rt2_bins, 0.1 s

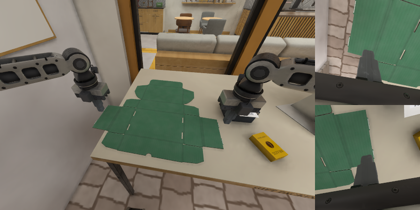R 430 -227 103, 3 0 -100, -4 -100 0, 0. L 460 280 92, 4 0 -100, -6 -100 0, 0. Base. Head 5 43. Camera 122 7 445, 73 6 -68, 9 -100 0

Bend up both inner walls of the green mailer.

0 129 124 130 128 129 128 255 137 142 133 128 130 126 255 128 128 128 128 128
